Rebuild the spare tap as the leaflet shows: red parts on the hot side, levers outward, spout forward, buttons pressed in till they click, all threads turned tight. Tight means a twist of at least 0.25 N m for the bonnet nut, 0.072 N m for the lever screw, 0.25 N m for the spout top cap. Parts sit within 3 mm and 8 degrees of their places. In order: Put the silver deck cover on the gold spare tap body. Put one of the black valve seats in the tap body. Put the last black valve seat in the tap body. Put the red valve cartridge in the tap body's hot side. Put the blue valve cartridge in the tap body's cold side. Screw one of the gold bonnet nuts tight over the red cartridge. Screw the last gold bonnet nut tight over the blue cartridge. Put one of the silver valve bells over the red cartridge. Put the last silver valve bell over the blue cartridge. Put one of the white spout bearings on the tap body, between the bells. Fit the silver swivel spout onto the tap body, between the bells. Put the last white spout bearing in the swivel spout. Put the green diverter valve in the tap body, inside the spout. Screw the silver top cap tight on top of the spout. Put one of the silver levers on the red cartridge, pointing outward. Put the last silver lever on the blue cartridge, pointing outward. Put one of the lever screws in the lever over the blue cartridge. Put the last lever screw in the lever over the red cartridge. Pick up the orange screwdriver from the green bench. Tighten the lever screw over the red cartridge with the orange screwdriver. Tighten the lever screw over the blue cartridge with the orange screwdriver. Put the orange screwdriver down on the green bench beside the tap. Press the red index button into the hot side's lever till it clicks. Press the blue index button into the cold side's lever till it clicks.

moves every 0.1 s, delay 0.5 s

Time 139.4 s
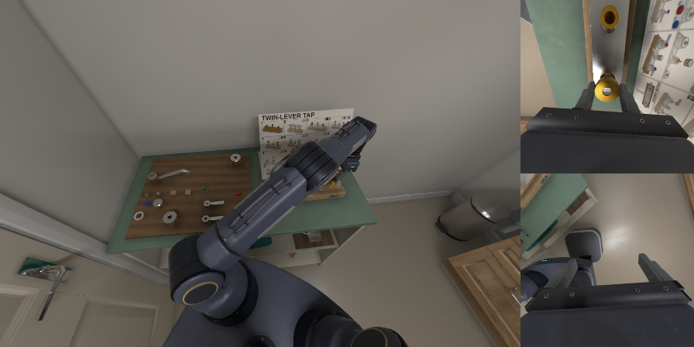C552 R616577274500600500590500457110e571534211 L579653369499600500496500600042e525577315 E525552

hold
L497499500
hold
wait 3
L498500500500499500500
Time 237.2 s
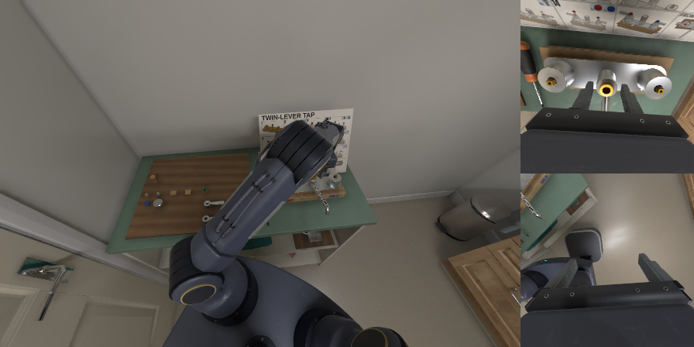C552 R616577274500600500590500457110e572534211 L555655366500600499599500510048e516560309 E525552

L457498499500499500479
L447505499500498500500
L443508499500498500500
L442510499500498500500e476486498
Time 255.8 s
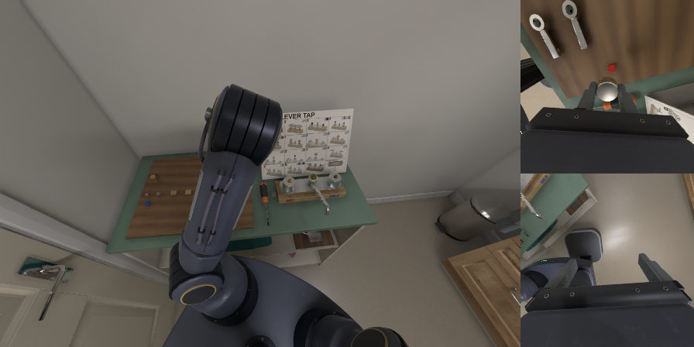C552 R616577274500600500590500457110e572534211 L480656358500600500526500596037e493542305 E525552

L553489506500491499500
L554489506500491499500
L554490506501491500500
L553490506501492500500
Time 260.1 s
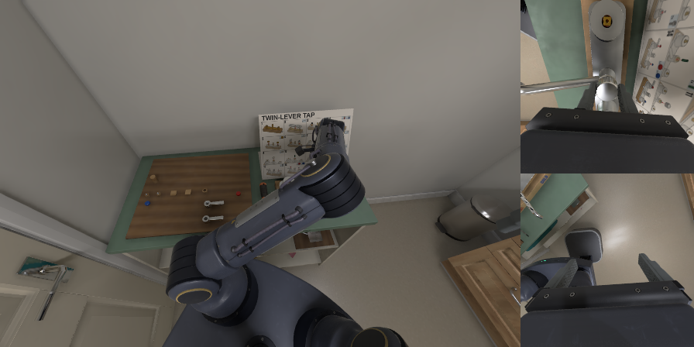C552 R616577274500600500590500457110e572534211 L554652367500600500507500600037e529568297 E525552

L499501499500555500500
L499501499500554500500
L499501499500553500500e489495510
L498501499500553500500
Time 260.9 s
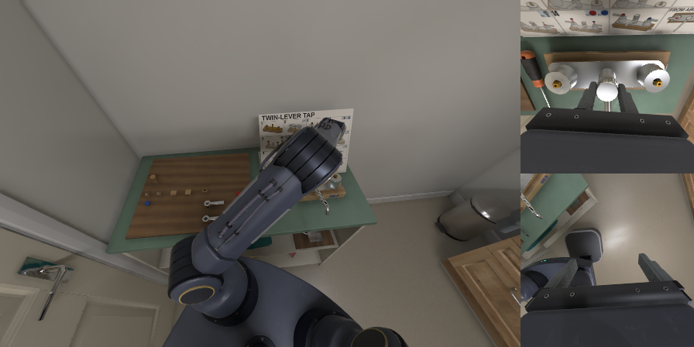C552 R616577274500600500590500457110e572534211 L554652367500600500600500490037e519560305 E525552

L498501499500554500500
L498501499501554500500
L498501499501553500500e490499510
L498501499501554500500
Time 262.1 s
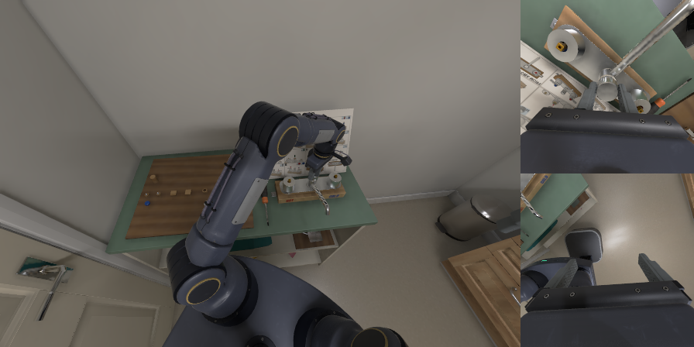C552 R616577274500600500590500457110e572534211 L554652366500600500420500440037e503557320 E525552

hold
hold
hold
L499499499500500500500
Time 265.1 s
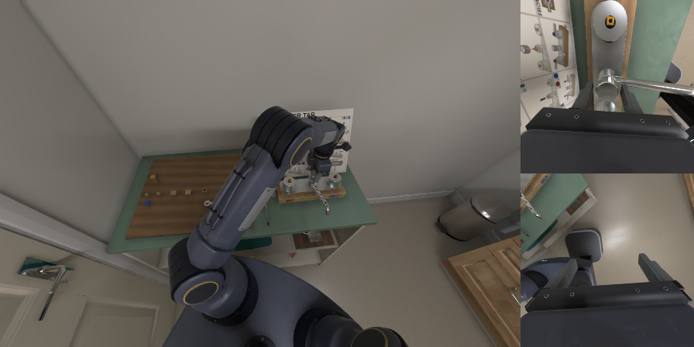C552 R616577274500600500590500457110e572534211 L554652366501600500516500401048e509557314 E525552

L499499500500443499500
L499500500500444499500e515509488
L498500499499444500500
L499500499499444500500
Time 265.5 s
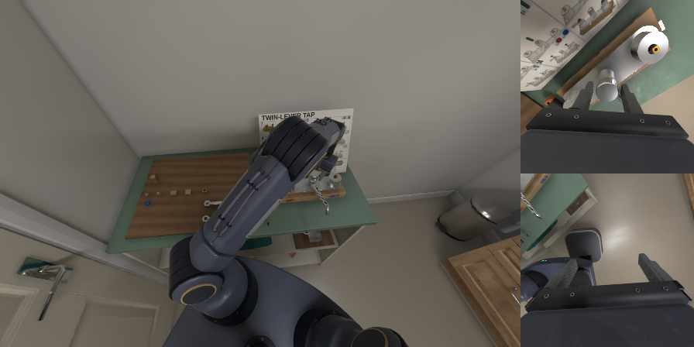C552 R616577274500600500590500457110e572534211 L554652367500600500578500438048e515558308 E525552

L499499500500444500500
L499499499500445500500
L499499499500444499500e513512490
L498500500500452499500
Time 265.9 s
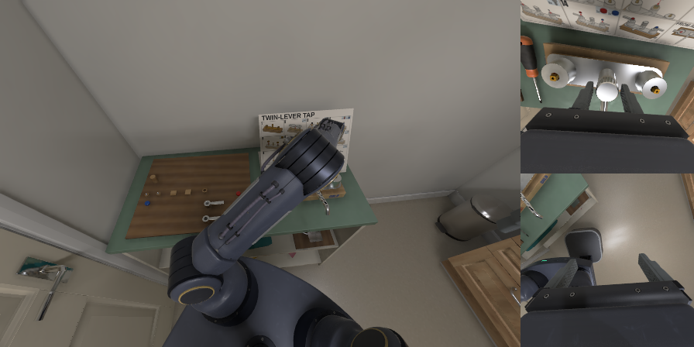C552 R616577274500600500590500457110e572534211 L554652367501600501596499527048e521561303 E525552

L499500500500474500500
hold
hold
L498499499500501500460
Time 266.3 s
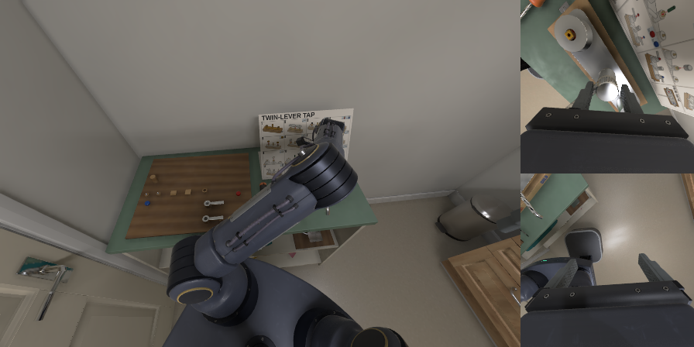C552 R616577274500600500590500457110e572534211 L554652367500600500545500589048e526565299 E525552

L498499499500500500460
L498499499500500500460
hold
L499499500
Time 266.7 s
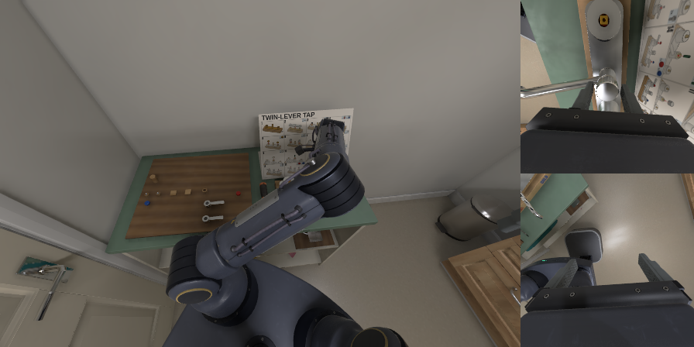C552 R616577274500600500590500457110e572534211 L554652367500600500502500600048e529568297 E525552

L499499499500500500463
hold
hold
L499499499500509500500
L499500499500530500500
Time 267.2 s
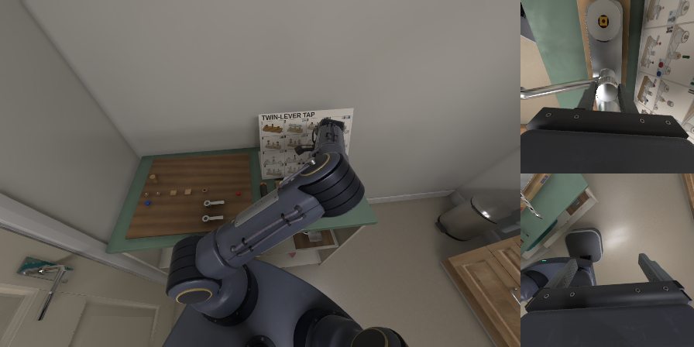C552 R616577274500600500590500457110e572534211 L554652367500600500503500600037e528568297 E525552

L499500499500548500500
L499500499500555500500e490491509
L499500499500557500500
L499500499500556500500
L499500499500556500500
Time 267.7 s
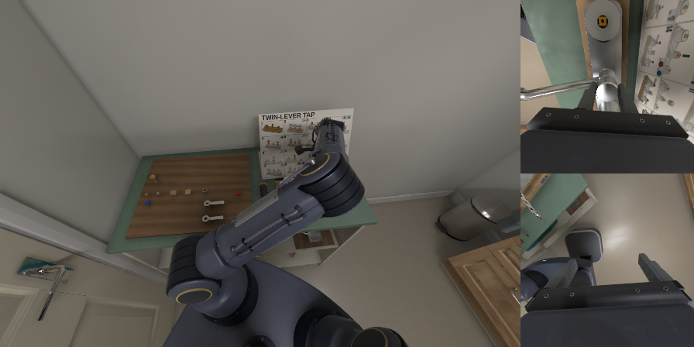C552 R616577274500600500590500457110e572534211 L554652367500600500507500600037e528567297 E525552

L499500499500556500500e488493510
L499500499500555500500
L499500499500556500500
L499500499500556500500
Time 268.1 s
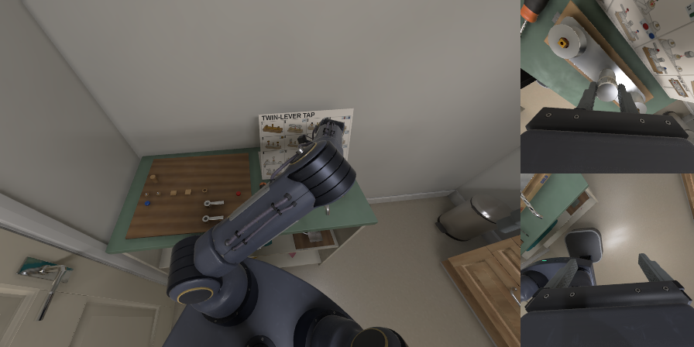C552 R616577274500600500590500457110e572534211 L554653367500600500575500566037e524563301 E525552

L498500499500556500500e488496510
L498500499500556500500
L498500499501556500500
L498500499501556500500
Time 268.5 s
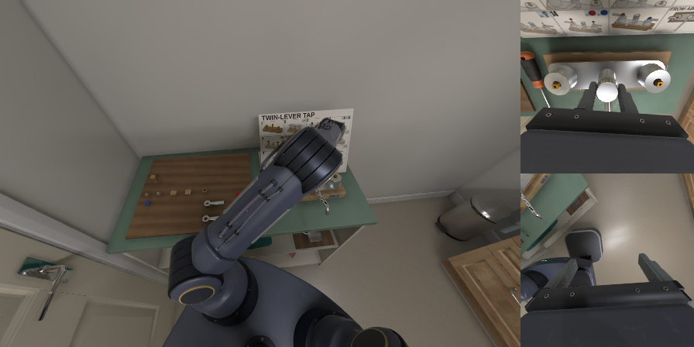C552 R616577274500600500590500457110e572534211 L554653367500600500599500489037e518560306 E525552

L498500499500556500500
L498500499500557500500e488499512
L498500499501556500500
L498500499501556500500
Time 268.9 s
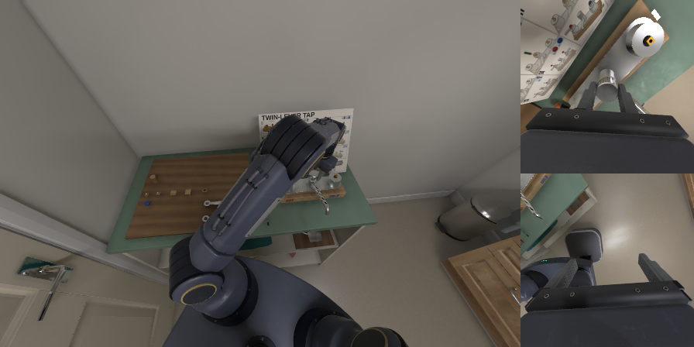C552 R616577274500600500590500457110e572534211 L554653367500600500559500419037e512558311 E525552

L498500500501555500500
L498500500501556500500
L498500500500557500500e489503511
L498500500500555500500
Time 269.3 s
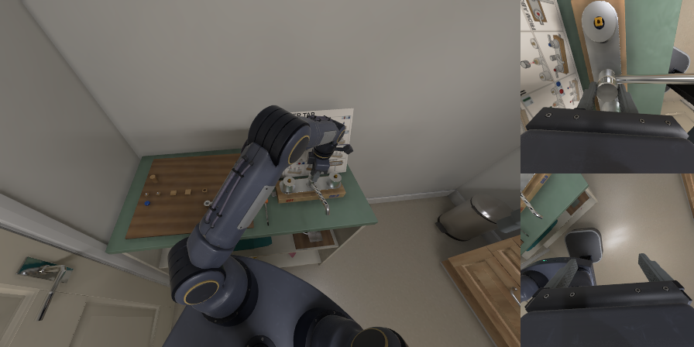C552 R616577274500600500590500457110e572534211 L554653366500600500479500402037e507557316 E525552

L498500500500556500500
L499500500500548500500
L499499500500526500500
L499499500500508499500
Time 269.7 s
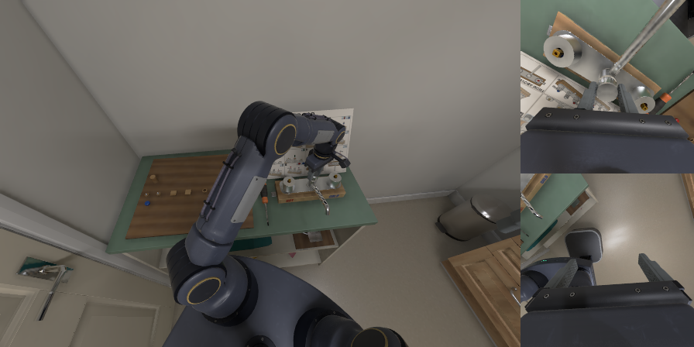C552 R616577274500600500590500457110e572534211 L554653366500600500413500450037e501557322 E525552

hold
hold
L499499500500499500511
hold
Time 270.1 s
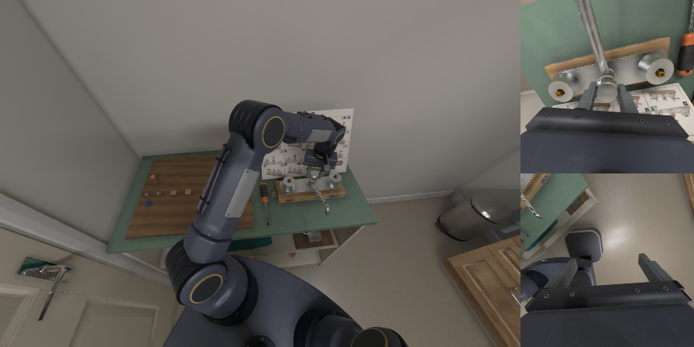C552 R616577274500600500590500457110e572534211 L554653367500600500402500520037e497559326 E525552

hold
hold
L499500499500491499500
L499500499500470499500
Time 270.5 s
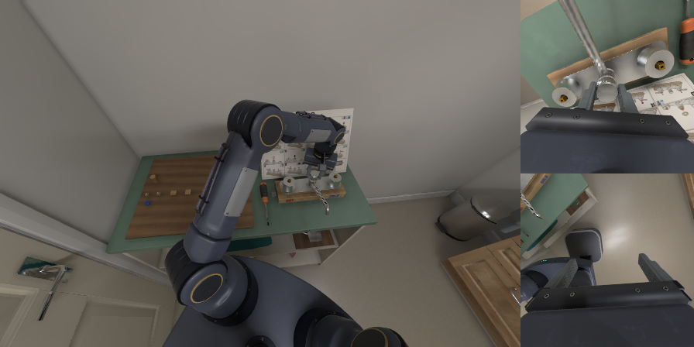C552 R616577274500600500590500457110e572534211 L554653367500600500406500533037e496559327 E525552

L499499499500452500500e512496488
L499499499500444500500
L499499499500444500500
L499500499499444500500
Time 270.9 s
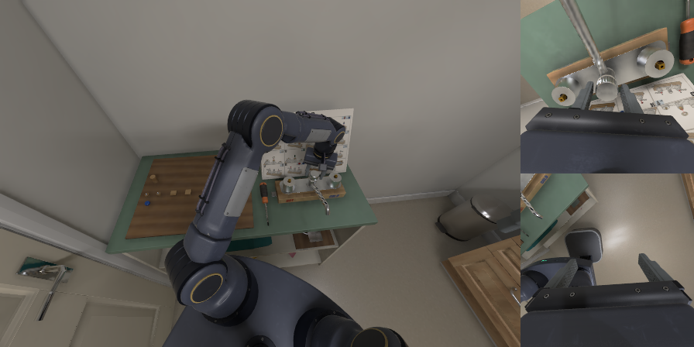C552 R616577274500600500590500457110e572534211 L554653367500600500406500533048e496559327 E525552

L499499500500444500500
L499499499500445500500e514500486
L499499499500444499500
L499499499500444499500
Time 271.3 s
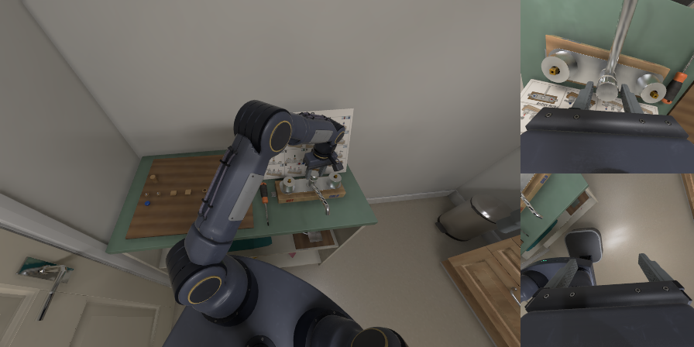C552 R616577274500600500590500457110e572534211 L554653367501600500404501473048e500557323 E525552

L498499500499444500500
L499500499499444500500
L499500499500443500500e516504487
L499499499500444500500
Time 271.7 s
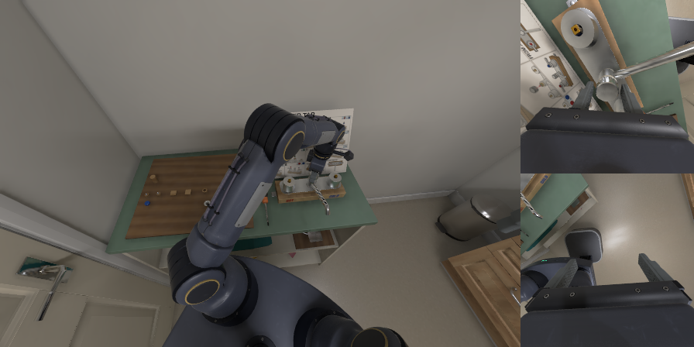C552 R616577274500600500590500457110e572534211 L554653367500600500456501410048e505557317 E525552

L499499500500445500500
L499499500500444499500e515506488
L498500499499444499500
L498500499499444500500
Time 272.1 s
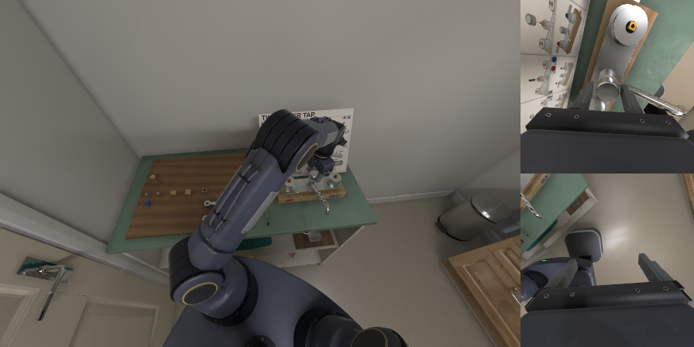C552 R616577274500600500590500457110e572534211 L554653366501600500547500412048e510557313 E525552

L499500500500443500500
L499499500500444500500
L498499499500444500500e514510489
L499499500500444499500
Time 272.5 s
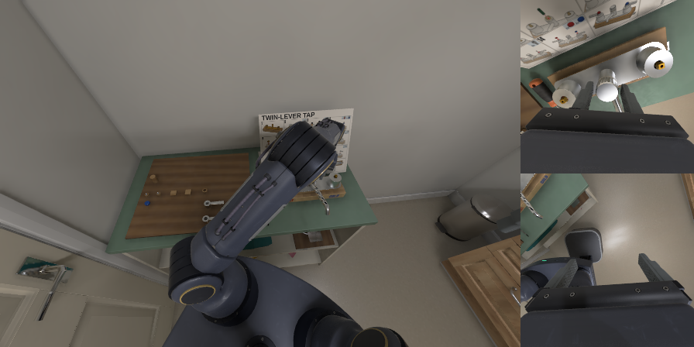C552 R616577274500600500590500457110e572534211 L554653367501600501597500475048e516559307 E525552

L499500499500453499500
L498500500500474500500
hold
L499499499
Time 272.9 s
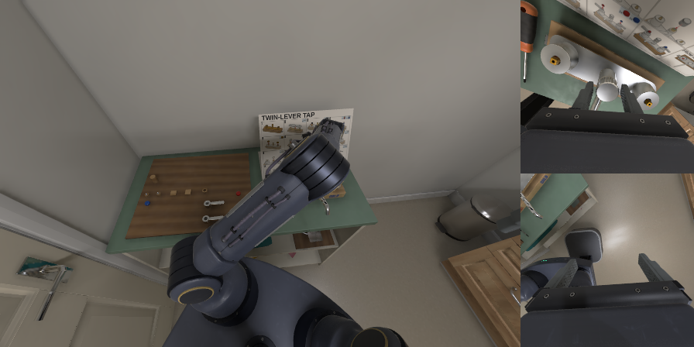C552 R616577274500600500590500457110e572534211 L554653367500600500583500555048e522562302 E525552

L499499499500501500460
L499499499500501500460
L499499500500500500460
hold
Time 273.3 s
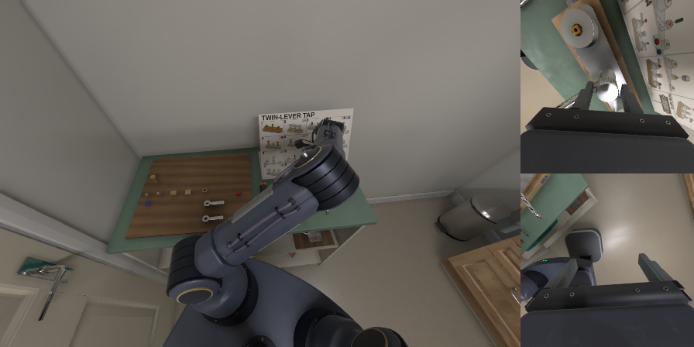C552 R616577274500600500590500457110e572534211 L554653367500600500542500591048e526565299 E525552

L498500499500500499490
L498500499500500499490
L498500499500509500490
L498500499500530500500e496497504
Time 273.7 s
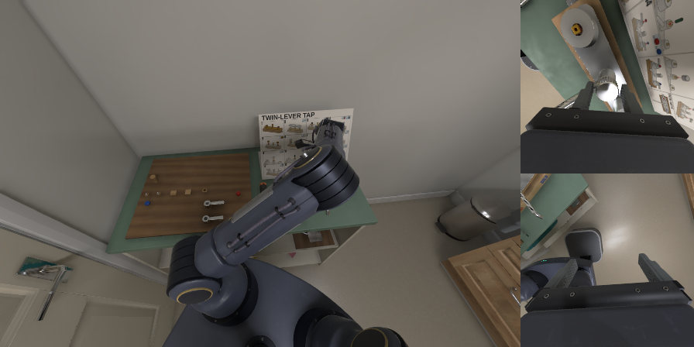C552 R616577274500600500590500457110e572534211 L554653367500600500543500590041e526565299 E525552

L498500499500548500500
L498500500501555500500
L498500500501556500500
L498500500501555500500
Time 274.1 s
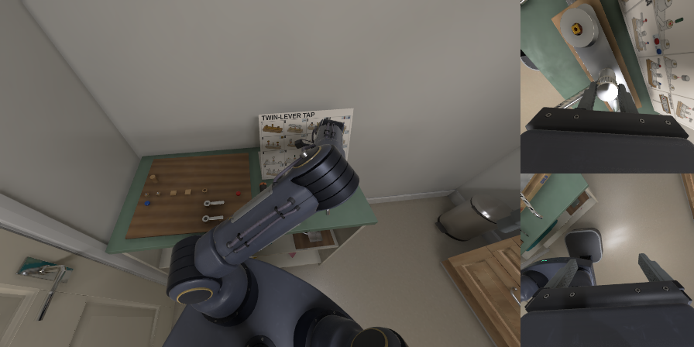C552 R616577274500600500590500457110e572534211 L554653367501600500543499591037e526565299 E525552

L499500500501556500500e489494510
L499500500500556500500
L499500500500556500500
L499500500500557500500
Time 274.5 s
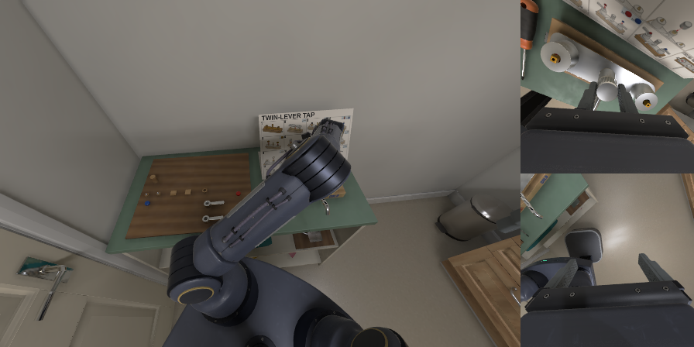C552 R616577274500600500590500457110e572534211 L554653367500600500591500540037e522562302 E525552

L499500500501556500500e488497511
L499500499501555500500
L499500499501555500500
L499500499501557500500
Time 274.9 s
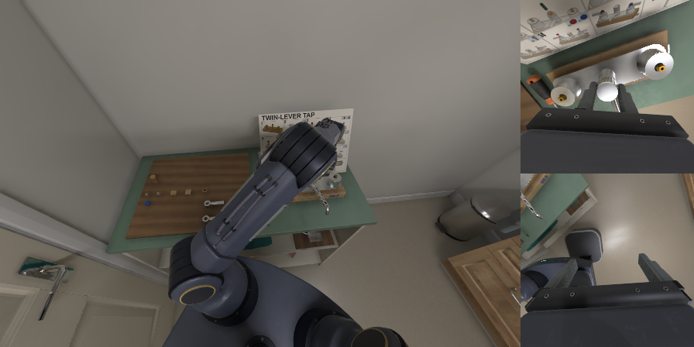C552 R616577274500600500590500457110e572534211 L554653367500600500591500460037e517559307 E525552

L499500499501557500500e489499511
L499500499501556500500
L499500499501555500500
L499500499501556500500
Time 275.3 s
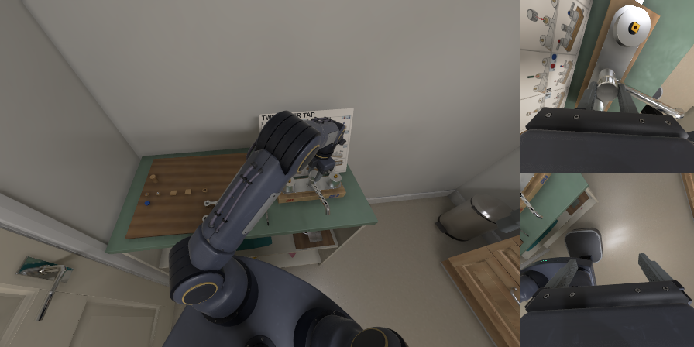C552 R616577274500600500590500457110e572534211 L554653367500600500531500405037e511557312 E525552

L499500499501557499500
L499500499500556499500e489502511
L499500499500556499500
L499500499500557500500
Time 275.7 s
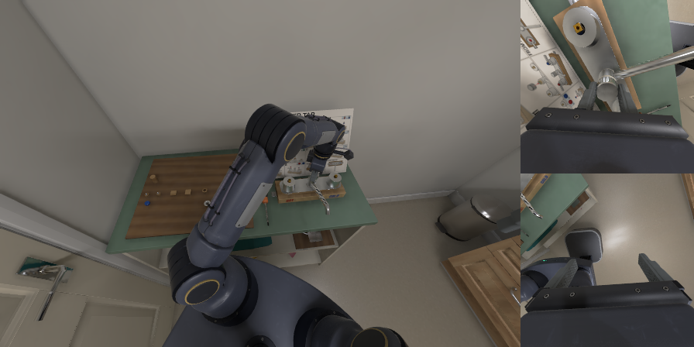C552 R616577274500600500590500457110e572534211 L554653367500600500460500408037e505557317 E525552

L499500499500547500500
L499500499500527499500
hold
hold
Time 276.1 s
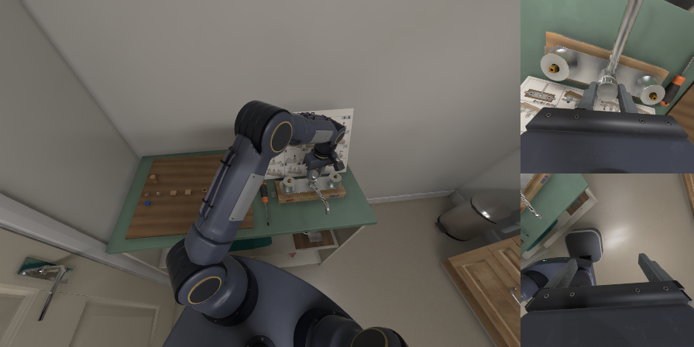C552 R616577274500600500590500457110e572534211 L554653367500600500405500469037e500557323 E525552

L499499499500500499511
hold
hold
hold
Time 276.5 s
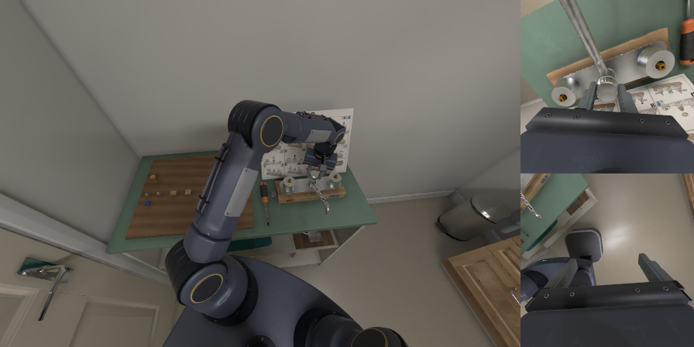C552 R616577274500600500590500457110e572534211 L554653367500600500406500533037e496559327 E525552

hold
hold
L499500500500498500500
L499500500500481500500
L499499499500459500500
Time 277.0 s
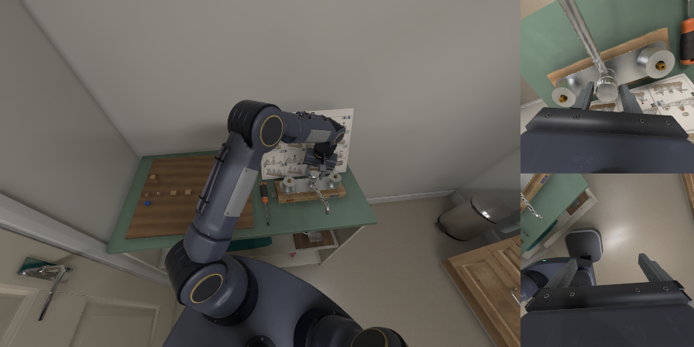C552 R616577274500600500590500457110e572534211 L554653366500600500406500533048e496559327 E525552

L499499499500447500500e513496487
L499499499500444500500
L499499500500444500500
L499499500499443499500
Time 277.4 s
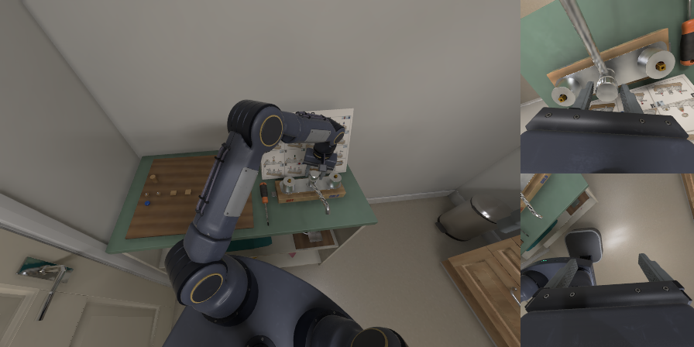C552 R616577274500600500590500457110e572534211 L554653367501600500404500529048e496559327 E525552

L499500499500443499500
L498500499500444500500e515500486
L499499499499445500500
L499499500499444500500
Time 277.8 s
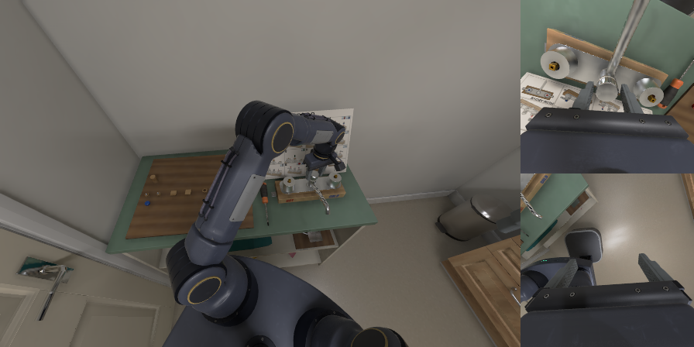C552 R616577274500600500590500457110e572534211 L554653366500600500411500455048e501557322 E525552

L499500500500444500500
L499499499500445500500
L499499499500443500500e515504486
L498500499500444500500
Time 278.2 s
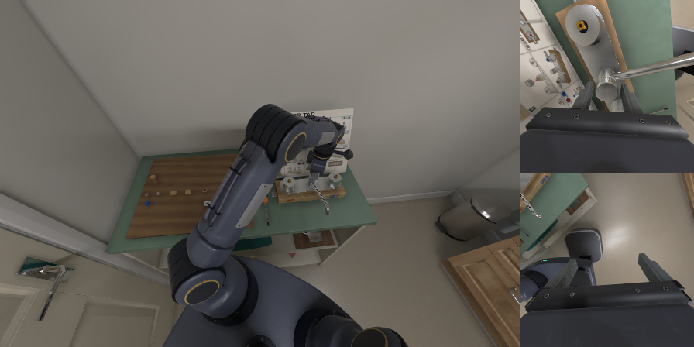C552 R616577274500600500590500457110e572534211 L554653366501600500465501406048e506557317 E525552

L499499499500445499500
L499499500499445499500
L499499500499443500500e516509487
L499500500500443500500
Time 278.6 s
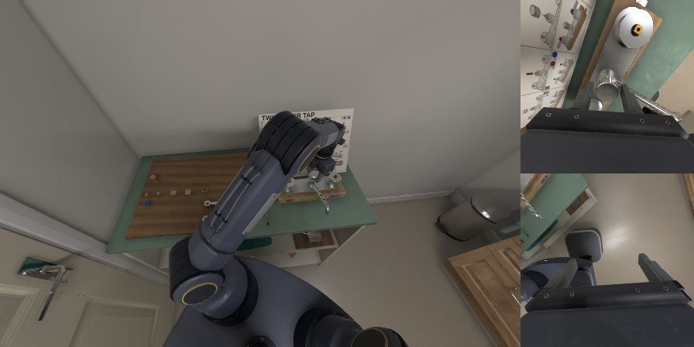C552 R616577274500600500590500457110e572534211 L554653367500600500555500417048e511557312 E525552

L499500499500444500500
L498499499500445499500
L498499500500445499500
L498500499500444500500e514512490
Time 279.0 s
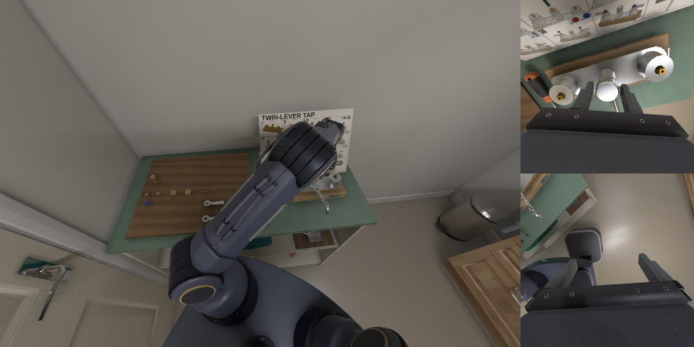C552 R616577274500600500590500457110e572534211 L554653367501600500597499474048e517559307 E525552

L499499499499444500500
L499499500500446500500
L499499500500462500500
hold
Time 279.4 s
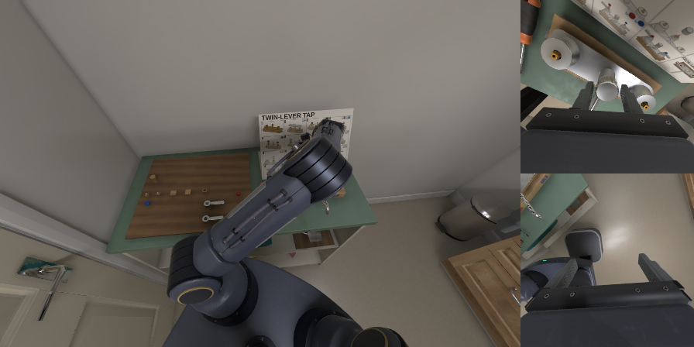C552 R616577274500600500590500457110e572534211 L554653367501600501577499563048e523563302 E525552

L498500499500497499500
L498500500500500500460
L499499500500500500460
L499499500500500500460
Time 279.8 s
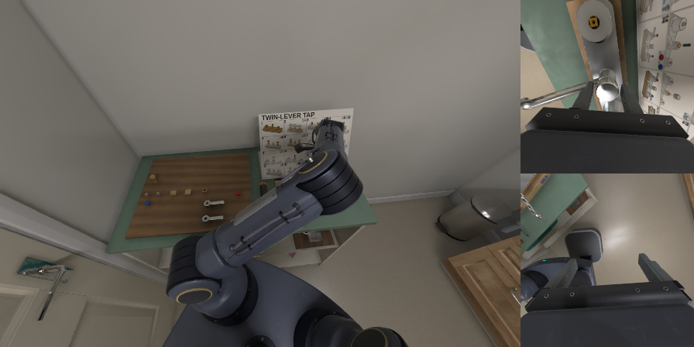C552 R616577274500600500590500457110e572534211 L554653367500600500509500600048e528567298 E525552

L498500499
L498500499500501500460
L498500499500501500490
L498500499500502500490
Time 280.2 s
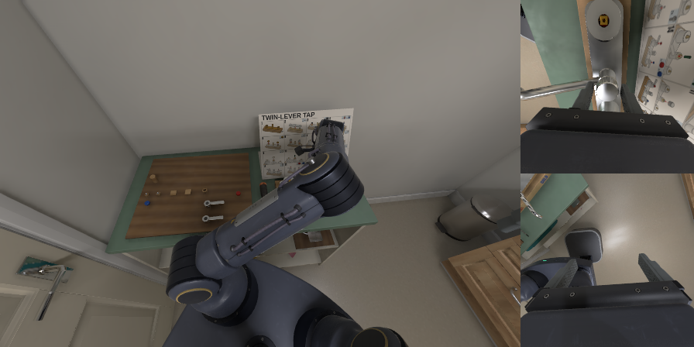C552 R616577274500600500590500457110e572534211 L554653367500600500503500600048e528568297 E525552

L498500499500518500490
L498500499500540500500e494494505
L498500499501552500500
L498500500501555500500
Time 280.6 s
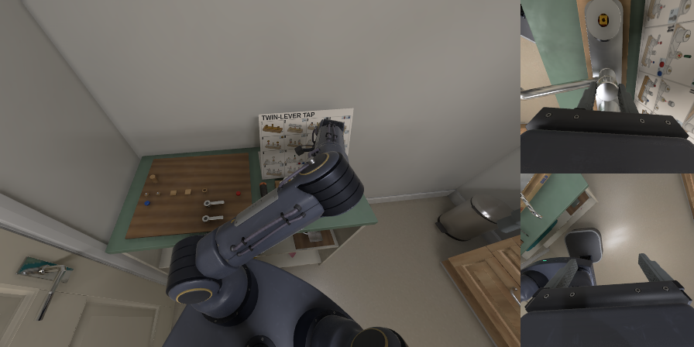C552 R616577274500600500590500457110e572534211 L554653367500600500503500600037e528568297 E525552

L498500500501556500500
L498500500500556500500e489493510
L498500500500555500500
L498500500500556500500
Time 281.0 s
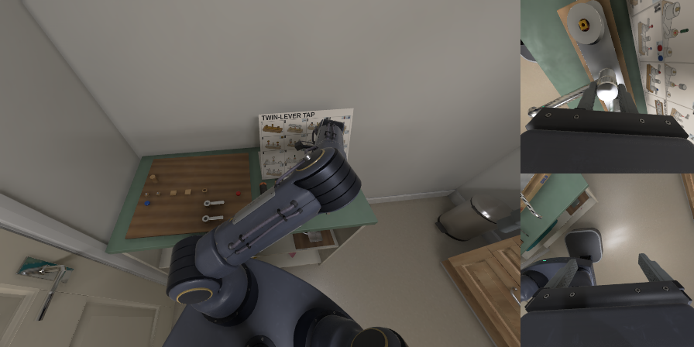C552 R616577274500600500590500457110e572534211 L554653367500600500540500592037e527566298 E525552

L499500500500555500500
L499500500500555500500
L499500500500555500500e488496511
L499500500500556500500
